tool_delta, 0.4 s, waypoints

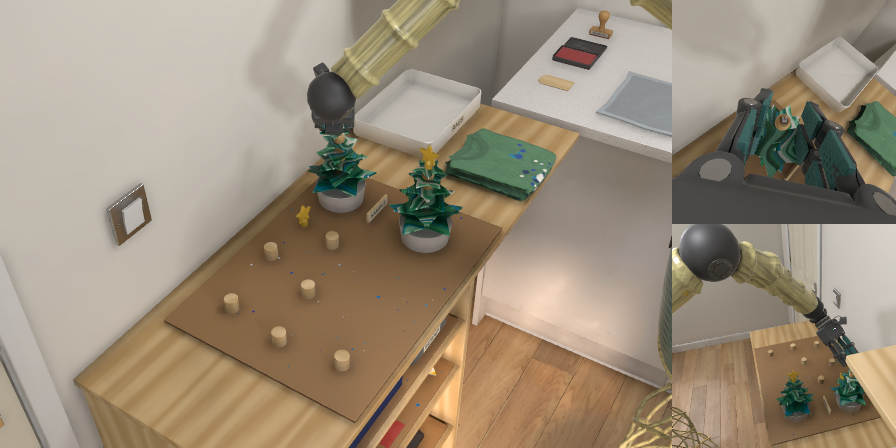R -31 908 1396, 0 67 74, 100 0 0, 38. Camera 1151, -2 65 76, 100 3 0

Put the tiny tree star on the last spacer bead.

R525510537484501514495
